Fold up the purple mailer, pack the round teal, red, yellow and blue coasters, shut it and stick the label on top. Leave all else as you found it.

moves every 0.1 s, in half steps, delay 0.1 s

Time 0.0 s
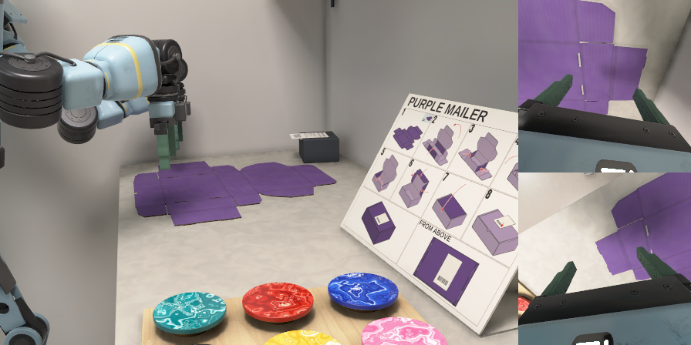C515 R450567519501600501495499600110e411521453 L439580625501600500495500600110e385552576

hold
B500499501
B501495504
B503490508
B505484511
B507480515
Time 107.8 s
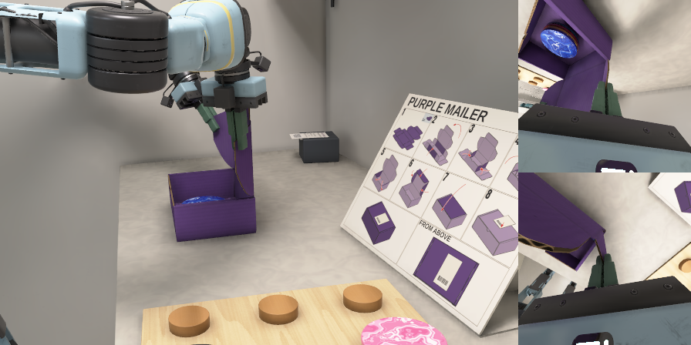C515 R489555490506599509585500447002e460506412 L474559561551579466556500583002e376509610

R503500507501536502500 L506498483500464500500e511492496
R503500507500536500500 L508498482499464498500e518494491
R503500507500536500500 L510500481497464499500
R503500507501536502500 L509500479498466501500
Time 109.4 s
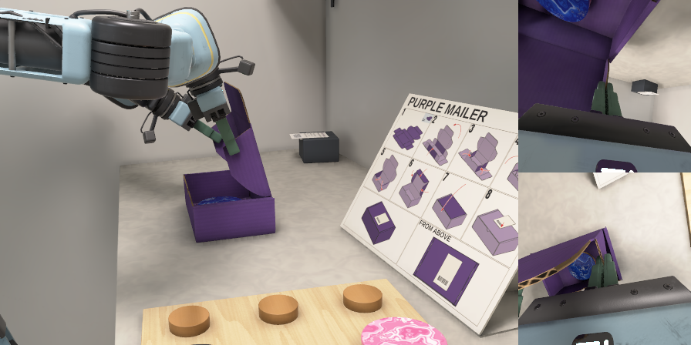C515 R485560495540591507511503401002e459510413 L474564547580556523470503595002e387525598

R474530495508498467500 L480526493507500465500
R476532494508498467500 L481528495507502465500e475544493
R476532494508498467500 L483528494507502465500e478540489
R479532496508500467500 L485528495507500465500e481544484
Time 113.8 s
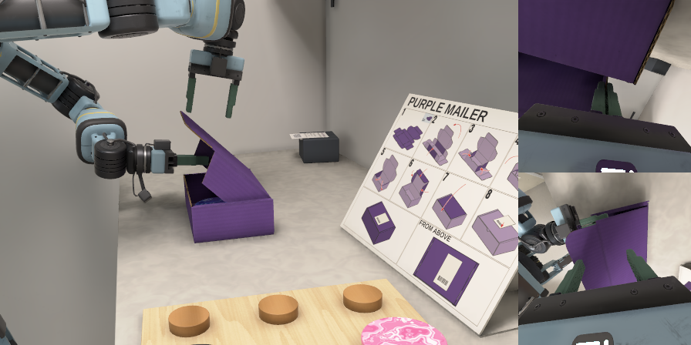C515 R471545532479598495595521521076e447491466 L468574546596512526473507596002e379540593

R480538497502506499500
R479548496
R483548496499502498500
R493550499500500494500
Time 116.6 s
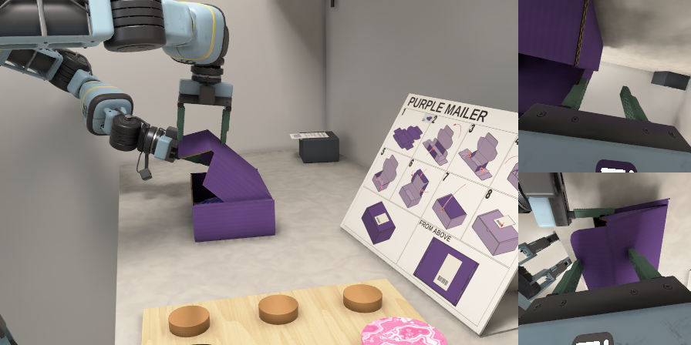C515 R467560531486599498597514519083e452496459 L470578559594534499501500600060e372524608

L500518500
L502514499
hold
hold
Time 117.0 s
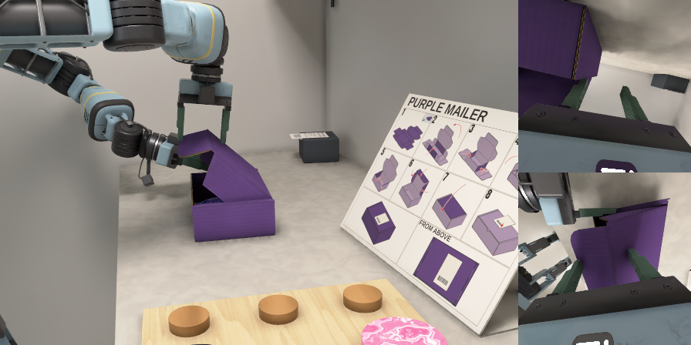C515 R466560531487599498597514519083e451496459 L470581559594533499501501600060e371526608

hold
R510510504503504486490
R518518508504510473483
R517520506504510468500 L498508501
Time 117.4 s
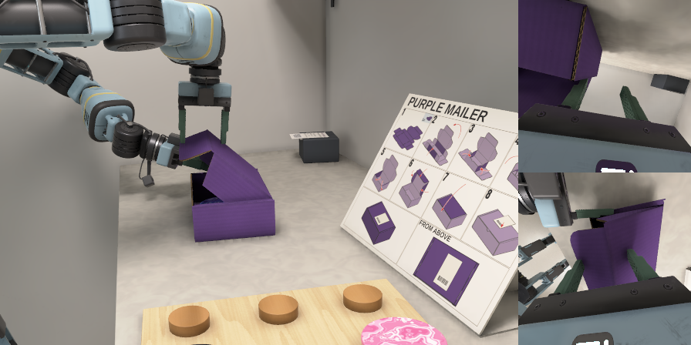C515 R468562532497600499599504516066e452495458 L471581559594533499501501600060e371526608

R512520504506506465493
R508516503506502465500
R505516502506500465493
R505516502506500465500
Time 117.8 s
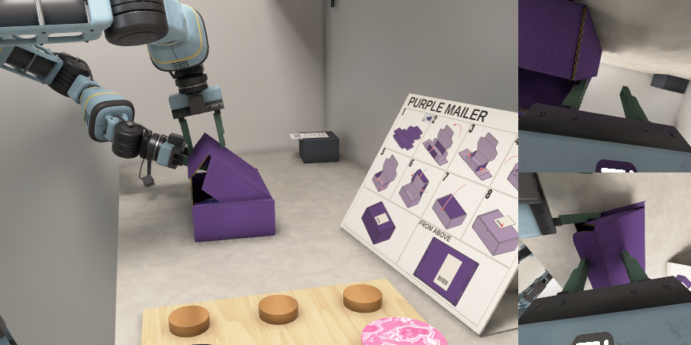C515 R470565532522597503597477513053e453491456 L471581559594533499501501600060e371526608

R503518503506500465496
R503520501506500465500
R503522501504500466497
R500526500504500466500
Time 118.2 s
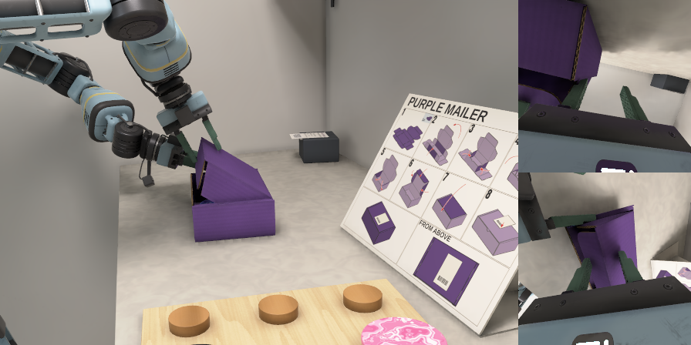C515 R469569532546588506588453512047e452490458 L471581559594533499501501600060e371526608

R497530499504500466500
R495532498504502468500
R495532498504502473507e482514531
R493522499500500496500
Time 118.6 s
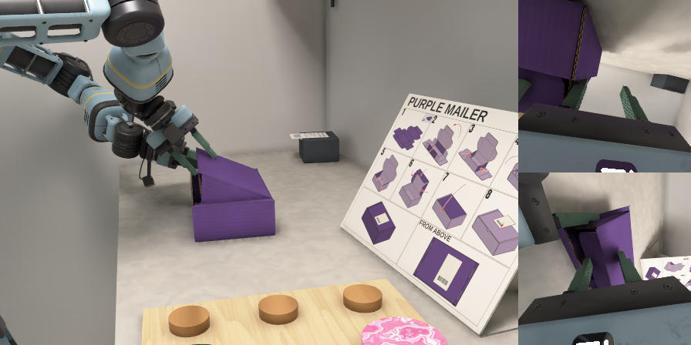C515 R467575532565575509575434509054e449492464 L471581559594533499501501600060e371526608

R491512499497500519505 L499504503
R490508497495500530500 L507482512503508503500
R488508498494500535505 L513462521503512501500e491460521
R487508499494500535500 L509468516502508499500
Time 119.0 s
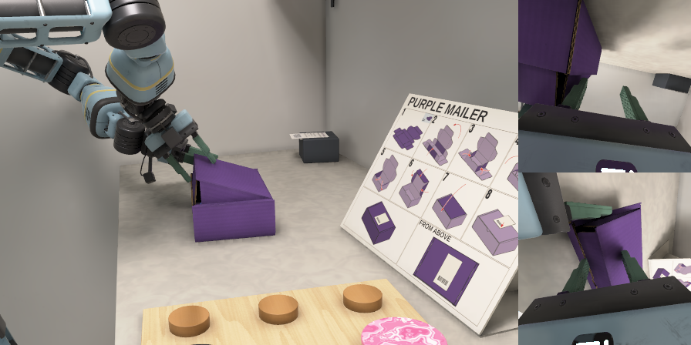C515 R465577532550586507586449511064e450493461 L472576561594533495506500600060e370522610

R485510500496500534504 L502490506
R484518498497500536500
R487522499496500534500
R490534497496500527500 L500500500
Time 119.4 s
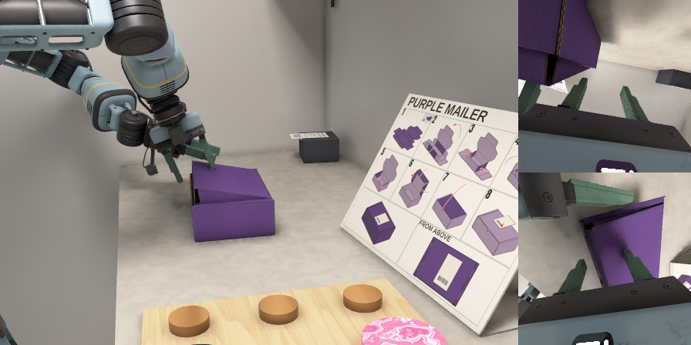C515 R462580531527596504595472512069e452497458 L472575562594534494507500600060e370521611

R493540499497500520500
R497528499498500512500
hold
hold
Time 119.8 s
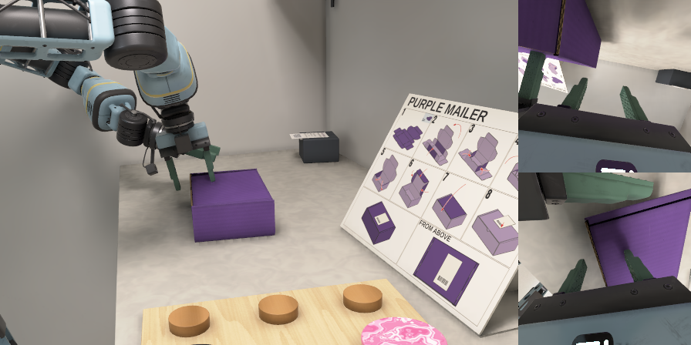C515 R462585531519598503597481512069e452501458 L472575562594533494507500600060e370521611

R497506499499500503500
hold
R499500496 L501498502501502502486
R496472478 L500482517513504506500
R496440457501500502503 L501466534526506511484
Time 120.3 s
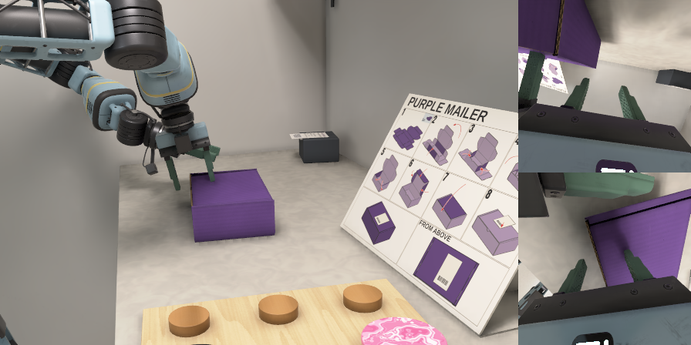C515 R461584531518598502598482513068e452501458 L472575563594535493508498600047e370520611

R501432437 L502462542531508513500
R505446421498500501504 L500474549531510513496e501432513
R510460408 L502482558531510513500e500436511
R514466402500500500503 L504486563531508513500e500440506
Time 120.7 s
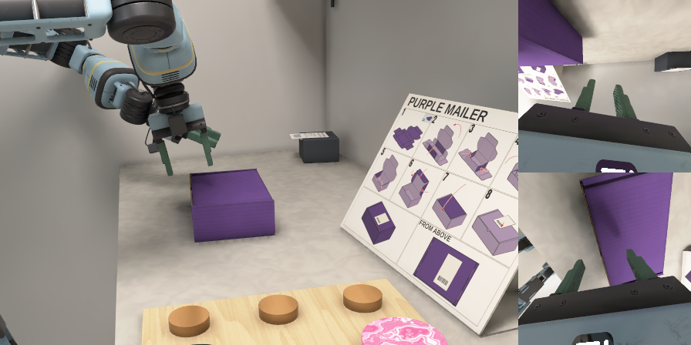C515 R462570513518598503597482513076e459489439 L473567574589545497517474595035e370504615

R517470396 L503494566531508513500e501446504
R517468396499500503504 L502494568531508513500e499458503
R516470395e498470397 L500500571531508513500e494472502
R517468396498500501504 L502498570531508513500e493478503
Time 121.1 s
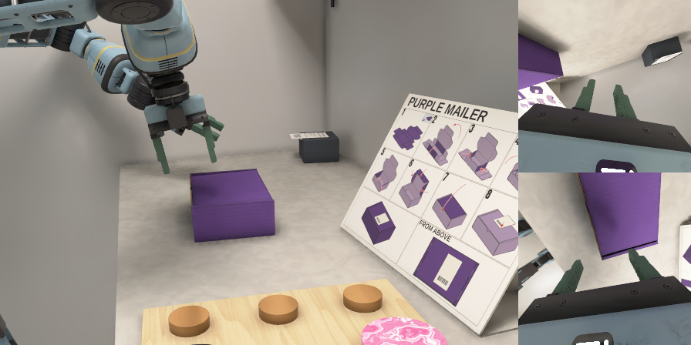C515 R465563490517598503598483513083e460483416 L473566589584553503526454585035e369494616

R517468396 L500498571531508513500e496480501
R515472397500500500503 L500500571531508513500e498482501
R517470398 L502496570531508513500e499484498
R515472403 L502498570533508513500e503486497
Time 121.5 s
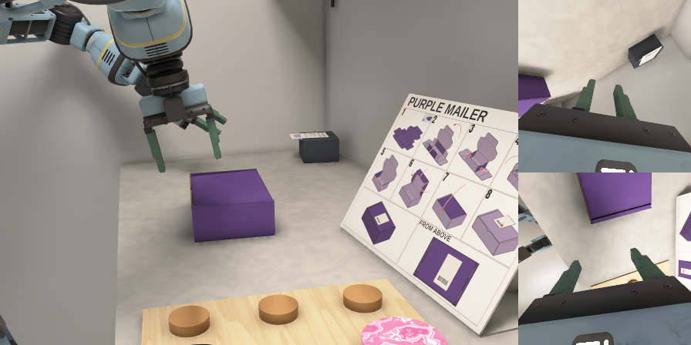C515 R468557471518598503597482513090e457479398 L474565603580559510535440572035e368491616

R509484441 L502500570533508513500e506488498
L500502571531508513500e506492498
R500500500 L501500573531508513500e506496498
L503496572533508513500e506498498
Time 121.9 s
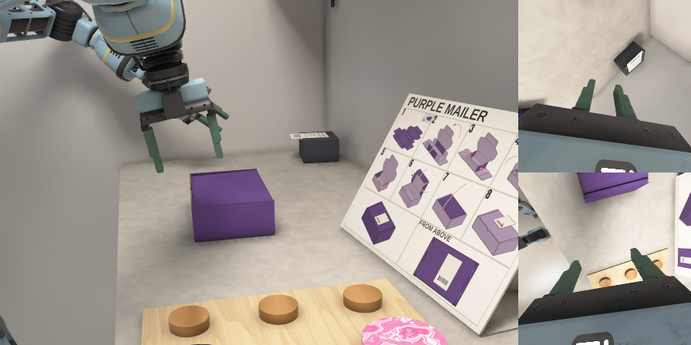C515 R470554460518598503597482513090e451478384 L474565620575563521546428551035e369488615

R500502500 L500508565531508513500e509508496
L501508562531508513500e507514497
L503508561531508513500e507520497
L500520560531508513500e510528498
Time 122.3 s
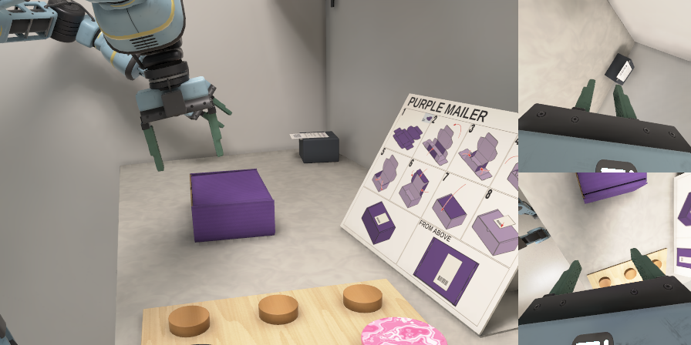C515 R470554460518598503598482513090e451478385 L475567634570564532557423530035e371491615

L500520558532508511500e507532497
L501518551530508511500e507532497
L502510532518504508500e505520496
hold
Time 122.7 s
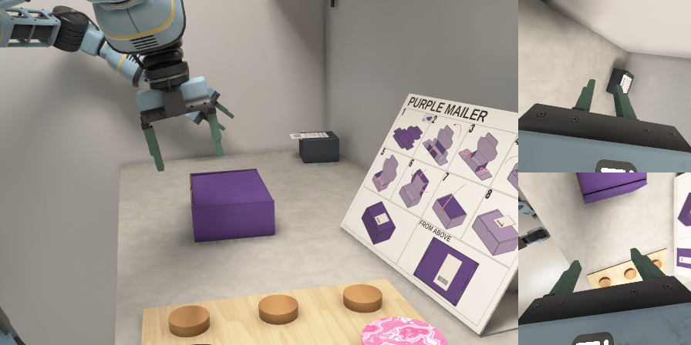C515 R470555460517598503598482513090e451478385 L475571645567563540564424512035e373497614

L501496502
hold
hold
hold
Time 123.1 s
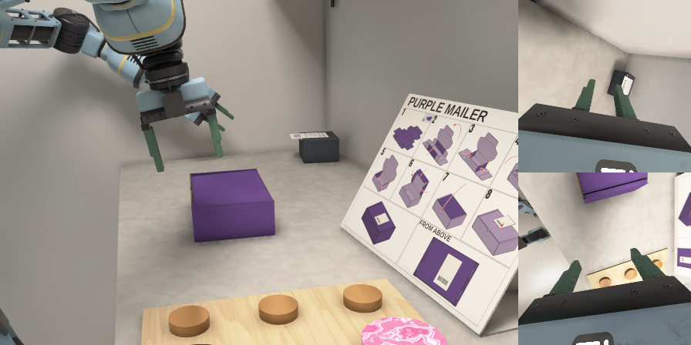C515 R470554460518598503598482513090e451478385 L475570645567562541564424512035e373497614

B503503497
B511509490
B521516480
B530523472
B535526468
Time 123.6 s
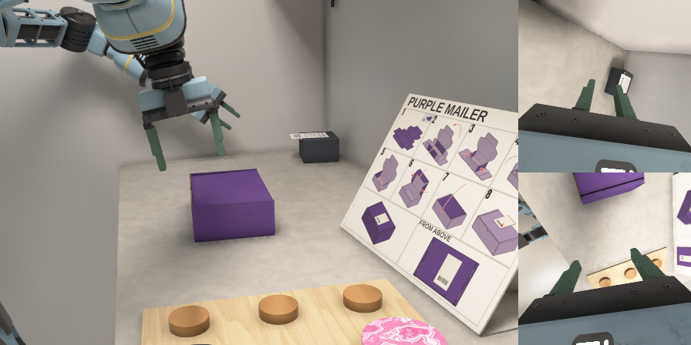C515 R472554461518598502598482509090e452478388 L485570646569562538564424509035e385497621

B535526468
B530522473
B520515481
B509506491
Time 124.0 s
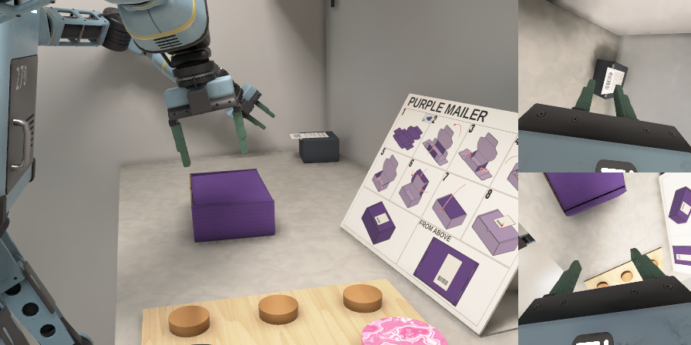C515 R481554466518598500598482501090e453478393 L509571649571562532565424504035e403497630

hold
hold
hold
hold
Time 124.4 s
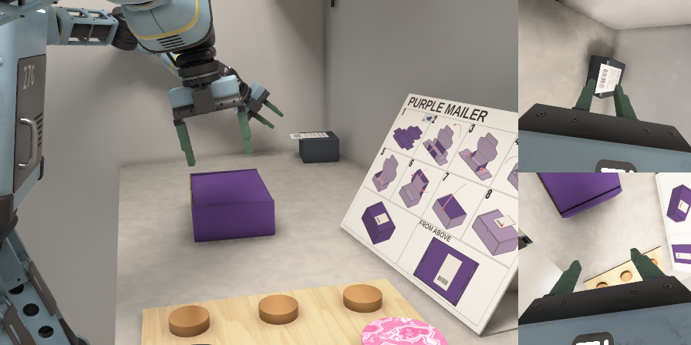C515 R482554465518598500598482499090e453478394 L513570648572562531565424503035e407497631

hold
hold
hold
hold
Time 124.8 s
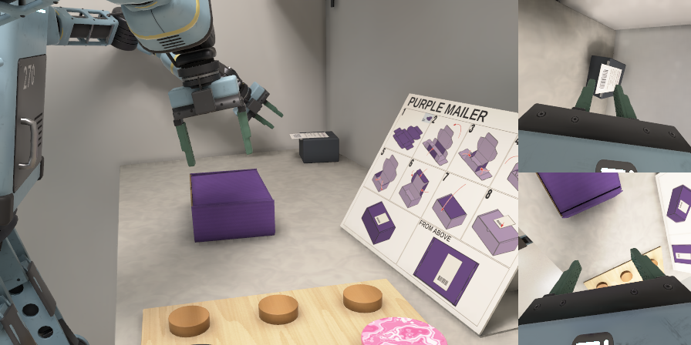C515 R482554466518598500598482499090e453478394 L513570648572562531565424503035e407497631

hold
L523524504
L545544506502502499497
L549548504
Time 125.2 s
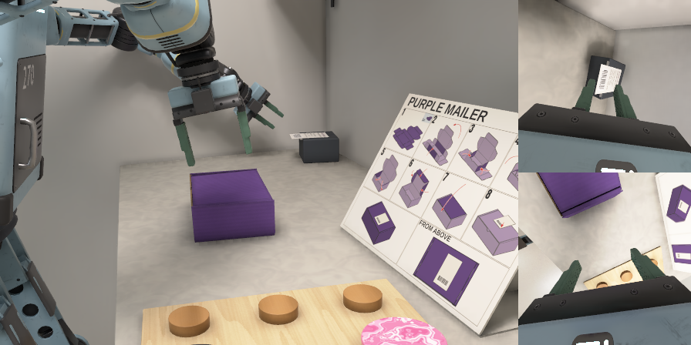C515 R482554466518598500598482499090e453478394 L514572648572562531565424503035e409498630

L542538503499502498495e541546458
L535530501e532544461
L527522502e526538464
L515512500e517522478
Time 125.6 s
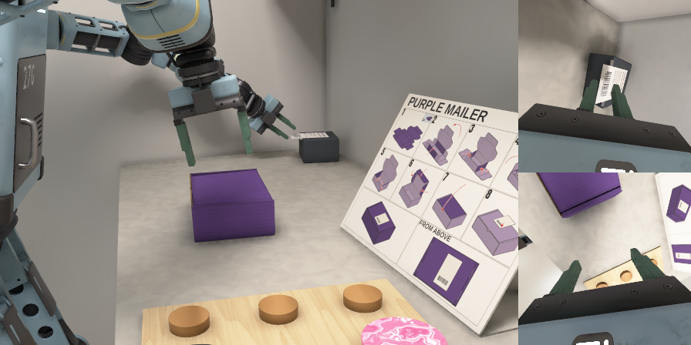C515 R482554466518598500598482499090e453478394 L525581649573562530564423502026e420510618

L506502500
hold
L500500500502498499474
hold
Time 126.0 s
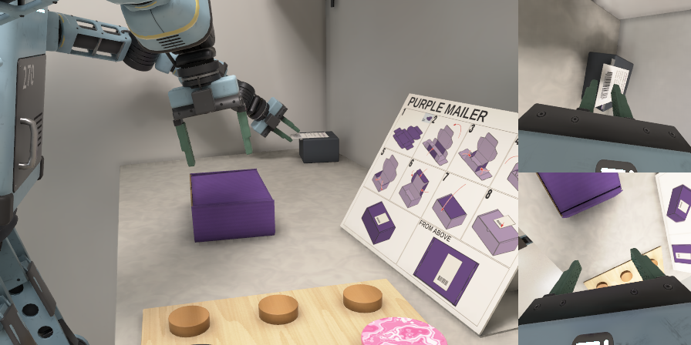C515 R482554466518598500598482499090e453478394 L526582649573561530564423501026e421511617

hold
L504496500500502500500
hold
hold
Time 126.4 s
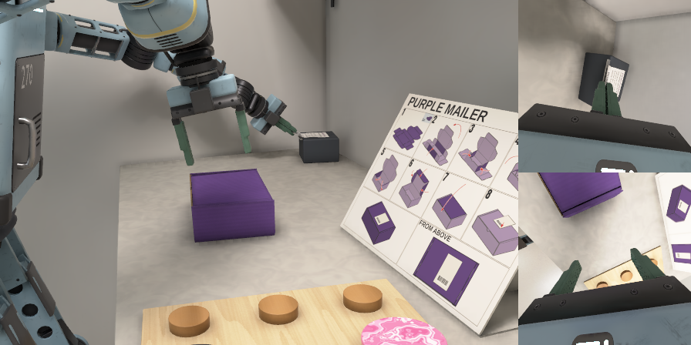C515 R481554465518598501598482499090e453478394 L526579649574560531562422501000e420510618

L499526498
hold
L499524498500500506500
hold
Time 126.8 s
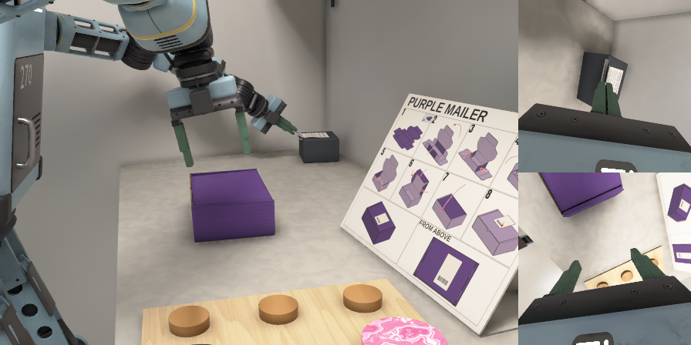C515 R481554465518598500598482499090e453478394 L526579649575559531562421502001e420510618

hold
L499500498
L499472498
L495438498
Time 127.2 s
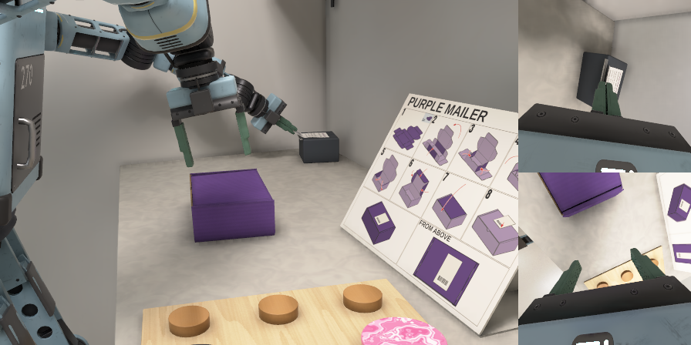C515 R481555465518598500598482499090e453478394 L527579649574560531562422501000e420510619

L490408496
L483416483
L483436468
L480462444501498502500e476464520
